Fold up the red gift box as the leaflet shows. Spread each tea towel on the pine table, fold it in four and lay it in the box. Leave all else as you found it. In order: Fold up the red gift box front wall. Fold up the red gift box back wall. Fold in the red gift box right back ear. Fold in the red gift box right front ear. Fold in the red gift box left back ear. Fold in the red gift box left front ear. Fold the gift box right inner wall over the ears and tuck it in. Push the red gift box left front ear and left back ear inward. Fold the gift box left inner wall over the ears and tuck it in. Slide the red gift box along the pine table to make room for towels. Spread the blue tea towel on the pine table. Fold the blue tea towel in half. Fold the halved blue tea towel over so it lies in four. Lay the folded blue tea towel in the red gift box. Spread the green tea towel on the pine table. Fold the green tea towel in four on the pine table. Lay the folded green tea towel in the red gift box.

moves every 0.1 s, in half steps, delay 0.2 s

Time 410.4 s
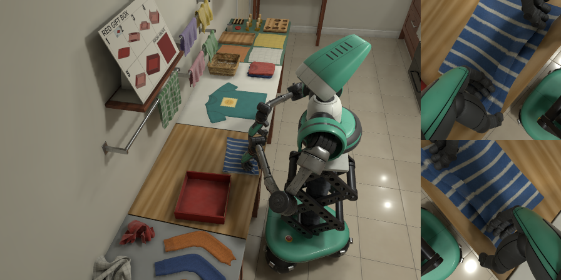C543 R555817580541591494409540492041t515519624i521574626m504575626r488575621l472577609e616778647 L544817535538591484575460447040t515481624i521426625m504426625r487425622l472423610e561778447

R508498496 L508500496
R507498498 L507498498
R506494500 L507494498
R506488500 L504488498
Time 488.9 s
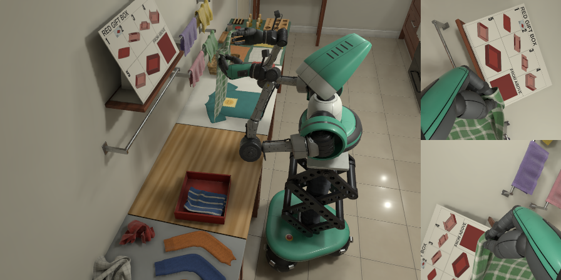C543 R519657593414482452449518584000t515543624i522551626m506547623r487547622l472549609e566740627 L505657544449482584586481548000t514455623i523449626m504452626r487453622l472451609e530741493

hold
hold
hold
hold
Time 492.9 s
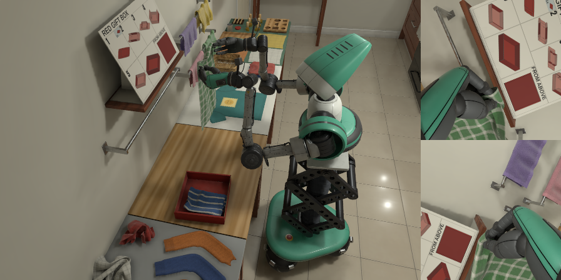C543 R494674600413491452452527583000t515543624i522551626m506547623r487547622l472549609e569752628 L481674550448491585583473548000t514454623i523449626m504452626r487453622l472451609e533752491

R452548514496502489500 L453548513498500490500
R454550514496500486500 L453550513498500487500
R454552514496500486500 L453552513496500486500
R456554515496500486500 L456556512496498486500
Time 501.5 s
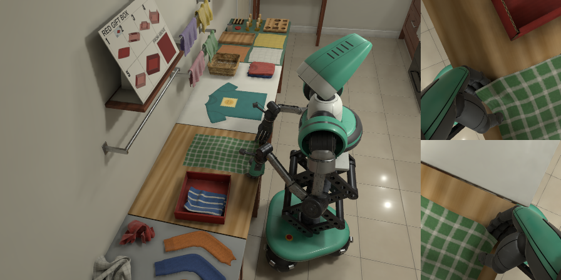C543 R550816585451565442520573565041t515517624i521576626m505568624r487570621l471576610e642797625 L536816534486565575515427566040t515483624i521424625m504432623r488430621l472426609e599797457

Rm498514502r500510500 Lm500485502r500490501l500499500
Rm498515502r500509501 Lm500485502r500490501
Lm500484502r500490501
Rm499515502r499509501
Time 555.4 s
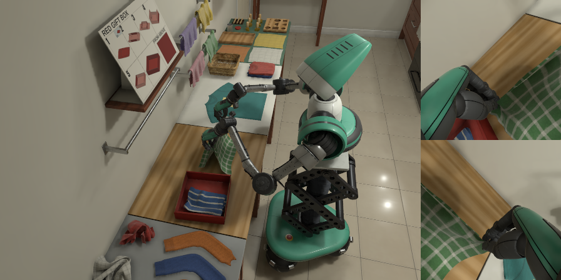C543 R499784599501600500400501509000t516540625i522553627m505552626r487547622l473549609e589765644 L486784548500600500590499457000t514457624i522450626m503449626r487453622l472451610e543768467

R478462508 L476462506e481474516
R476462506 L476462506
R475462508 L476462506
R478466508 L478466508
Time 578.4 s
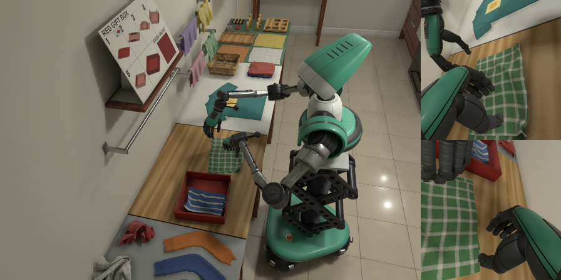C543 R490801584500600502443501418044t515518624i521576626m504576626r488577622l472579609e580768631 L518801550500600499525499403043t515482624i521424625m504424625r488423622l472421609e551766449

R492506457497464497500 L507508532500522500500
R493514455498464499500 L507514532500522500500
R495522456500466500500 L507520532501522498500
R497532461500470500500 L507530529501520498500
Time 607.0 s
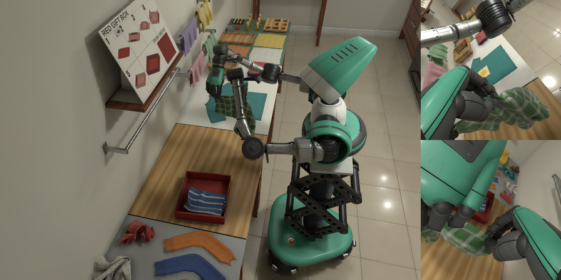C543 R499730578500600500468500405000t517547621i521559626m505554624r488551622l472552609e569729621 L529730571500600500472500404000t516454622i522443626m503448624r488450622l473449609e532733484

Lt501504499i499497498m501486501r499485501l497483502
Lt499530503i499480500m501476502r499469500l498473501
Lt499537503i498478500m501471501l501473499
Lt499533502i499477500r501485499
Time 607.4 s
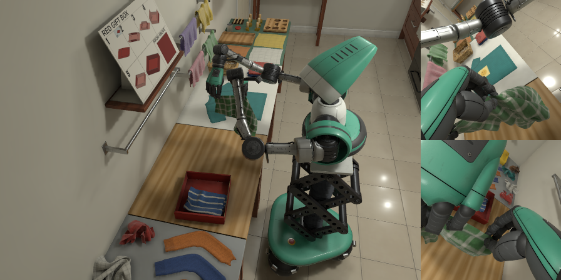C543 R499730578500600500468500405000t517547621i521559626m505554624r488551622l472552609e569729621 L529730571500600500472500404007t516459622i521438625m504436625r486436623l470433611e532733484

Lt500515500i500489500m500491500r501492499l502491498
Lt500503500i500496500m500498500r501496499
hold
Lt500499500l500499500
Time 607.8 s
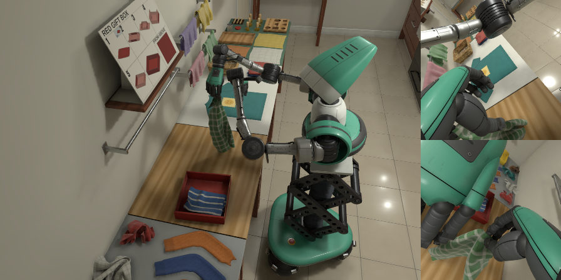C543 R499730578500600500468500405000t517547622i521559626m505554624r488551622l472552609e569729621 L529730571500600500472500404059t515490624i521416626m504417625r487417622l472415609e532733484

hold
hold
hold
hold
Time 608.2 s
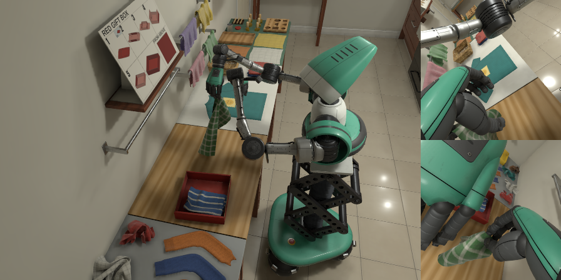C543 R499730578500600500468500405000t517547621i521559626m505554624r488551622l472552609e569729621 L529730571500600500472500404057t515489624i521417626m504417625r488416621l472414609e532733484

hold
R500496500499500502500 L501496496503496497500
R500494500496500502500 L499494492506490492500
R502490501494500500500 L499492483512484486500
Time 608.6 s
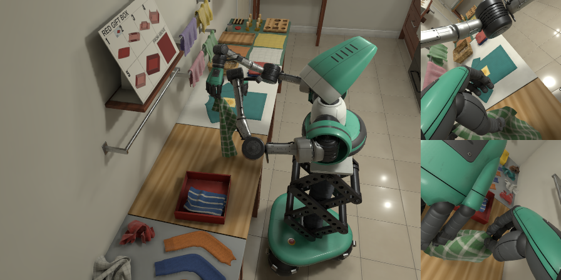C543 R499730578500600500468500405000t517547621i521559626m505554624r488551622l472552609e569729621 L529730571501600501473501404057t515489624i521417626m504417625r488416621l472414609e532733484

R502486501493500502500 L498492477513480482500
R500482500492500504500 L498492472515478479500
R499482502492500504500 L497492469517476477500
R500480503492500504500 L496496465517474477500
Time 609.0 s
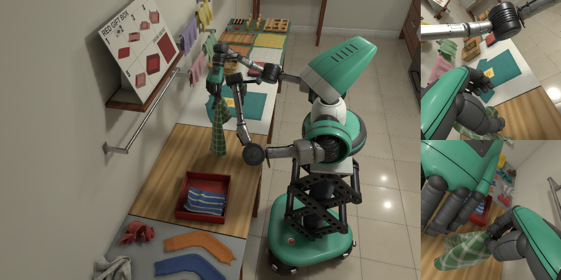C543 R499727578498600495469495405000t517547621i521559626m505554624r488551622l472552609e569729622 L529728567512599511487513402057t515489624i521417626m504417625r488416621l472414609e532738477

R502478501490500502500 L493500462517474477500
R502478501490500502500 L492504457518476476500
R502478501490500505500 L491506448518476476500
R502478501490500505500 L491510443516476474500
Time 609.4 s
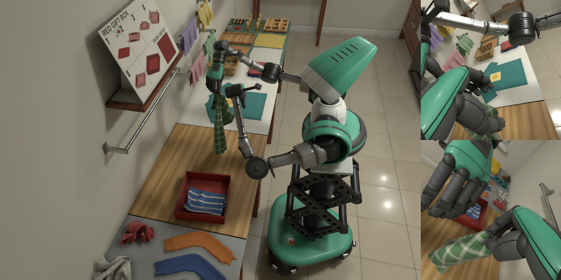C543 R498723579497599488469488406000t517547621i521559626m505554624r488551622l472552609e569728622 L528728560524593527508526404057t515489624i521417626m504417625r488416621l472414609e535746465

R502480501490500502500 L489514441516476474500
R502478501490500502500 L488516443516478474500
R500478500492500504500 L487518447518478476500
R500480500492500504500 L487520453516476474500e552526432
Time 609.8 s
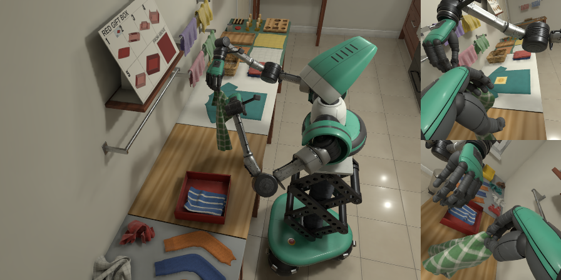C543 R499719579494598481469480407000t517547621i521559626m505554624r488551622l472552609e570728622 L526730549534583544530534411057t515489624i521417626m504417625r488416621l472414609e543755450

R502480501490500502500 L489522457516476474500
R502480501490500502500 L489524460517476477500
R502480501492500504500 L488528461518478476500
R500480500490500505500 L487530463516478474500
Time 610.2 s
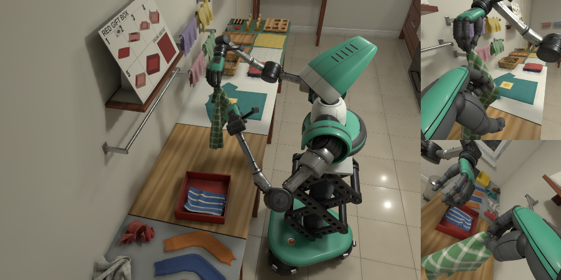C543 R498715579492596475470474408000t517547621i521559626m505554624r488551622l472552609e570728623 L524734540538570560552538423057t515489624i521417626m504417625r488416621l472414609e555761436

R500480500489500504500 L487532466516476474500
R500480500490500502500 L492534469518476476500
R502480501492500504500 L492536472518476476500
R503478500492500504500 L492536475517478477500
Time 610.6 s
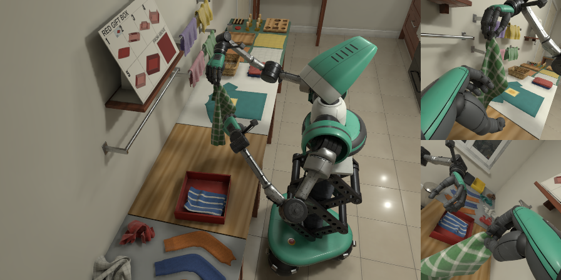C543 R498710578490594468471467410000t517547621i521559626m505554624r488551622l472552609e570727623 L522740533538554575571536439057t515489624i521417626m504417625r488416621l472414609e569765426

R502480501490500502500 L493534481517478477500
R500482500490500502500 L493536484518476476500
R500482500490500505500 L494536485519474477500
R500480500490500505500 L496538486518474479500
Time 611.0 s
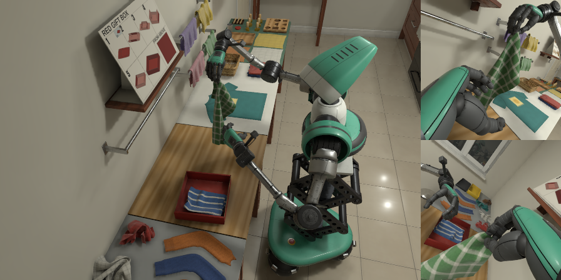C543 R498706578488592462471460413000t517547621i521559626m505554624r488551622l472552609e570727623 L520747529531537587585529457057t515489624i521417626m504417625r488416621l472414609e582769422

R500480500490500502500 L496538486518476479500
R501482498490500502500 L496540489518476479500e551512496
R501482498492500504500 L496540492518474479500e545504493
R500482500492500504500 L495540496520474480500e536496491
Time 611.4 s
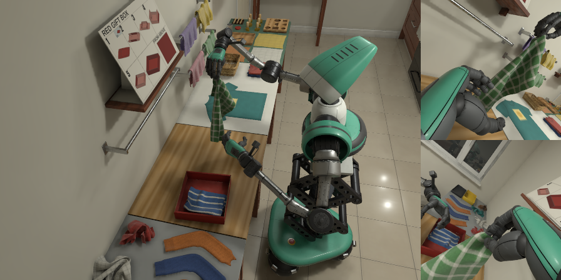C543 R498702578486588456472453416000t517547621i521559626m505554624r488551622l472552609e570727623 L518754527519520596595520477057t515489624i521417626m504417625r488416621l472414609e594773422

R500478500490500502500 L496538499520474480500e524484487
R501478498489500504500 L497538503518474481500e524496497
R501480498492500504500 L500538506517476486500e549554538
R500480500492500504500 L500536506517474486500e581604590
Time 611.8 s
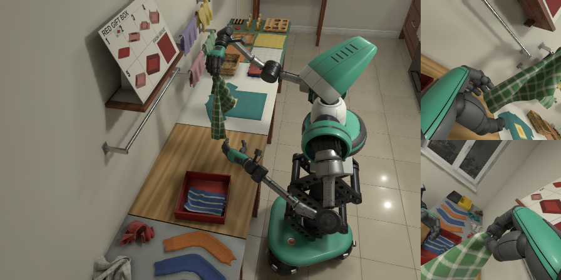C543 R498698578484585450473447419000t517547621i521559626m505554624r488551622l472552609e570727622 L516762526501505600600507498057t515489624i521417626m504417625r488416621l472414609e601772420

R500476500492500504500 L499538507517472483500e597610624
R500474500492500504500 L497536510519470484500e597586634
R501476498489500504500 L498534512519470487500e588560634
R500482497490500502500 L497530510517470489500e576538624
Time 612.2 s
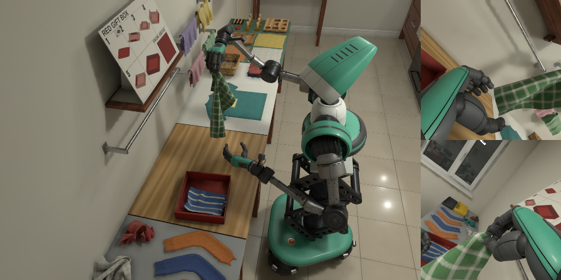C543 R498693577482581445475442423000t517547621i521559626m505554624r488551622l472552609e569726622 L515769528481492598598495518057t515489624i521417626m504417625r488416621l472414609e619792443

R500486497492500504500 L497526510516474490500e563522611
R500486497495500503500 L498518509514478493500e548510592
R500492500496500502500 L499512507510482495500e536502572
R500494500496500502500 L499506504505488497500e523498548
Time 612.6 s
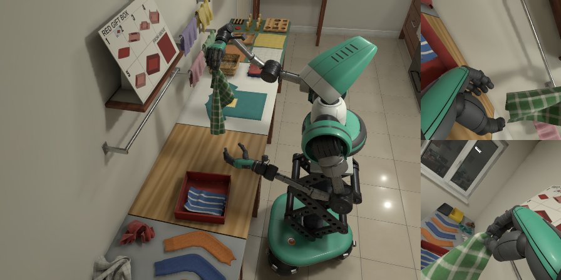C543 R498690577480578440476437426000t517547621i521559626m505554624r488551622l472552609e569726622 L513774529462482591592486536057t515489624i521417626m504417625r488416621l472414609e632798466

hold
hold
hold
L500500500
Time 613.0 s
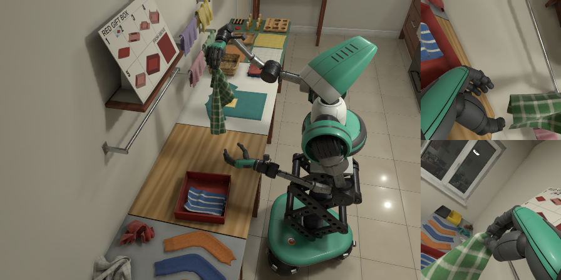C543 R498689577480576439477435427000t517547621i521559626m505554624r488551622l472552609e569726622 L513775530457480588590483540057t515489624i521417626m504417625r488416621l472414609e635797472

hold
hold
hold
hold
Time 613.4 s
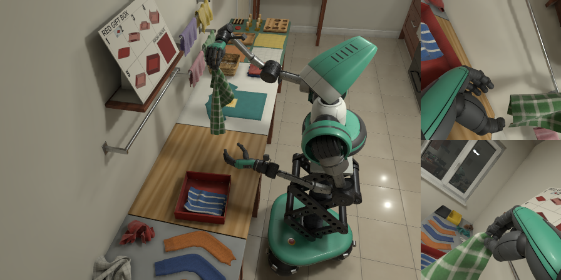C543 R498689577480576439477435427000t517547621i521559626m505554624r488551622l472552609e569726622 L513775530457481588590483540057t515489624i521417626m504417625r488416621l472414609e635797472

hold
hold
hold
hold
hold
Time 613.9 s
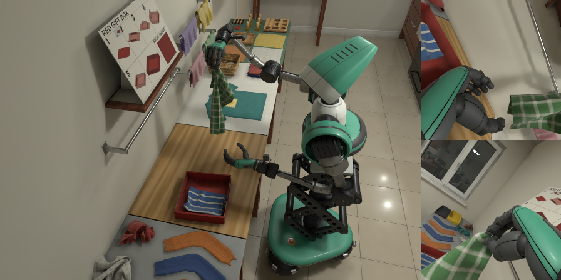C543 R498689577480576439477435427000t517547621i521559626m505554624r488551622l472552609e569726622 L513775530457481588590483540057t515489624i521417626m504417625r488416621l472414609e635797472

hold
hold
hold
hold
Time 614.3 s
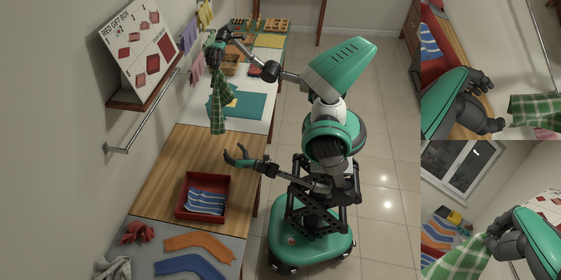C543 R498689577480576439477435427000t517547621i521559626m505554624r488551622l472552609e569726622 L513775530457481588590483540057t515489624i521417626m504417625r488416621l472414609e635797472

hold
hold
hold
hold
hold
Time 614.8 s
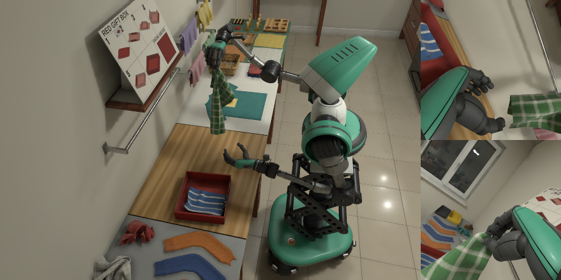C543 R498689577480576439477435427000t517547621i521559626m505554624r488551622l472552609e569726622 L513775530457481588590483540057t515489624i521417626m504417625r488416621l472414609e635797472

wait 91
R501500498500508500500
R501500498500518500500
R503500500500526500500
R504498498500530500500
R505500497500534500500e523526535
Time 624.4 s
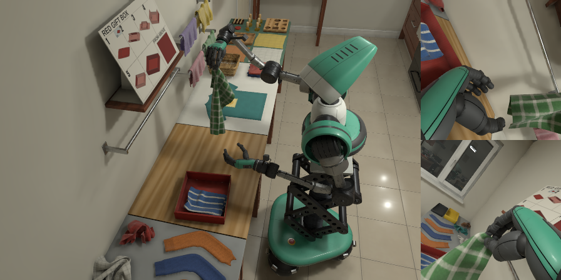C543 R498689577475576441470436429000t517547621i521559626m505554624r488551622l472552609e571730625 L513775530457481588590483540057t515489624i521417626m504417625r488416621l472414609e635797472

R505500497500538500500
R504500498500540500500
R503498497499538502500
R503498497499538502500
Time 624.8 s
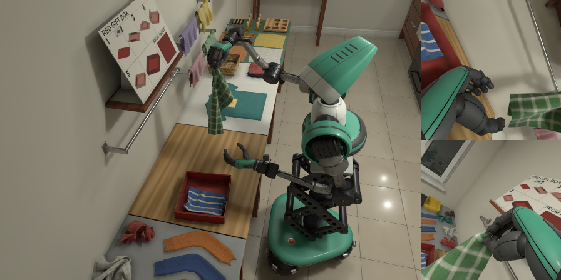C543 R498689577461577449453436439000t517547621i521559626m505554624r488551622l472552609e575735632 L513775530457481588590483540057t515489624i521417626m504417625r488416621l472414609e635797472

R503500497500540500500
R503500497500540500500
R504498495500538500500
R504498495500538500500
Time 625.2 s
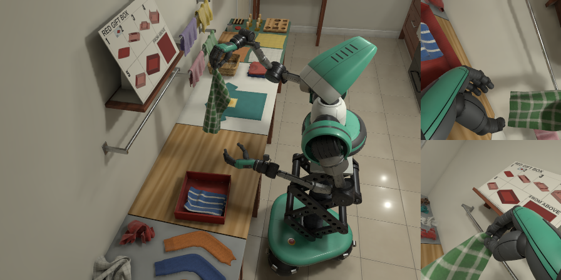C543 R498689577448577462438436455000t517547621i521559626m505553624r488551622l472552609e579735636 L513775530457481588590483540057t515489624i521417626m504417625r488416621l472414609e635797472

R503498497500540500500
R501498496500540500500
R501498496500538500500
R501498496502538501500
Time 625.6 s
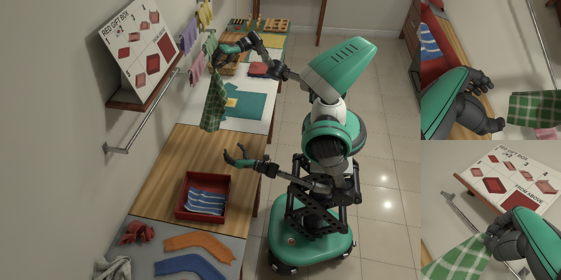C543 R498689576440577478428436475000t517547621i521559626m505553624r488551622l472552609e579732636 L513775530457481588590483540057t515489624i521417626m504417625r488416621l472414609e635797472

R501500496502540501500
R501498496500540500500
R501498496500540500500
R501498496500540500500
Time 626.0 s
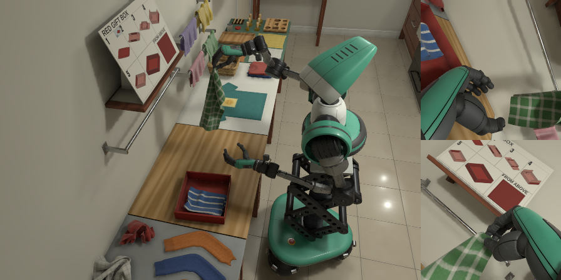C543 R498689576436576496424436496000t517547621i521559626m505553624r488551622l472552609e576727633 L513775530457481588590483540057t515489624i521417626m504417625r488416621l472414609e635797472

R501500496500538500500
R500500494500538500500
R498498496502540501500e483460462
R498498496503540500500
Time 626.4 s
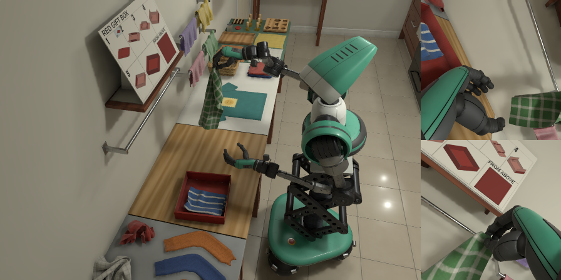C543 R498689576437577514426436518000t517547621i521559626m505553624r488551622l472552609e572721626 L513775530457481588590483540057t515489624i521417626m504417625r488416621l472414609e635797472

R500498497501540498500
R500500494500538500500
R500500494500538500500e491458455 Le499500502
R497500495501538498500e514416468
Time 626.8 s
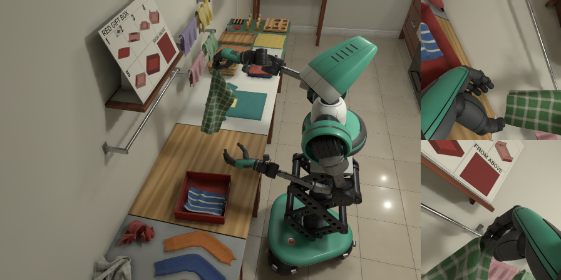C543 R498689576444577531433436538000t517547621i521559626m505553624r488551622l472552609e569714617 L513775530457480588590483540057t515489624i521417626m504417625r488416621l472414609e635797472

R498498496500538500500e532384465
R500496500500536500500e539392460
R500496500500532500500e533418452
R498498499498524499500e522446456
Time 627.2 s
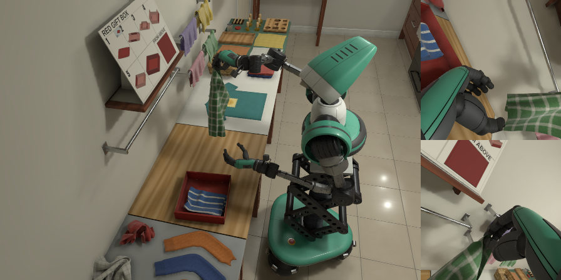C543 R498689575455576546447436555000t517547621i521559626m505553624r488551622l472552609e574695609 L513775530457481588590483540057t515489624i521417626m504417625r488416621l472414609e635797472

R498498499498516499500e514466465
R499498502500508500500
hold
hold
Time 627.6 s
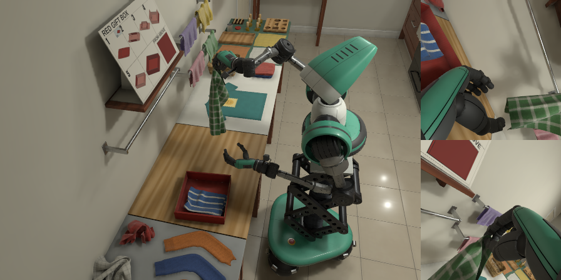C543 R498689576463577552456436563000t517547621i521559626m505553624r488551622l472552609e577687602 L513775530457481588590483540057t515489624i521417626m504417625r488416621l472414609e635798472

hold
hold
hold
hold
